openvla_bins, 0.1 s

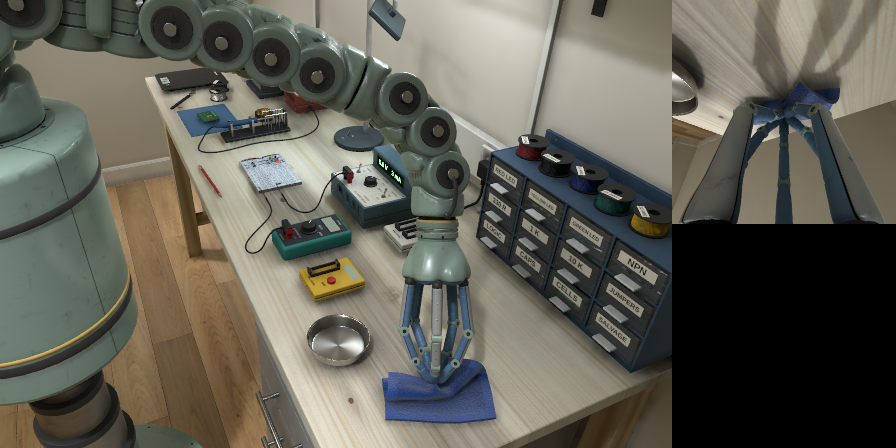R 143 216 801, -1 100 7, 47 7 -88, 1, tips 0 -6 192, 7 -2 194, 4 6 194, -4 6 193, -6 -2 194. Camera 665, 0 -83 -56

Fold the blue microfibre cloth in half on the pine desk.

128 126 128 132 130 128 16 128 128 128 128 128 128 128 128 128 128 128 128 128 128 128
